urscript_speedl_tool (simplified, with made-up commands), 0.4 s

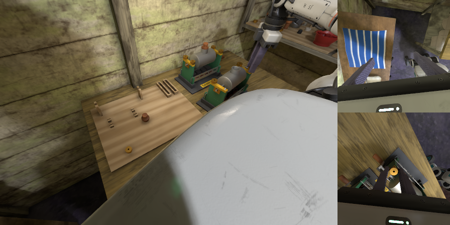R 385 364 579, 0 100 -1, -19 -1 -98, 34. L -561 232 -88, 0 100 0, 69 0 72, 128. Base. Head -46 50. Camera 527, 0 77 64, 100 0 0

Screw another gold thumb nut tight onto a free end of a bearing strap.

right: speedl(in_tool([-0.001, 0.001, 0.001, 0.02, 0.00, -2.04]), a=5)
right: rq_move(188)
left: speedl(in_tool([0.000, 0.000, 0.000, 0.00, 0.00, 0.00]), a=5)
left: rq_move(0)
set_base([0.000, 0.000, 0.000])
set_head([0.00, 0.00])
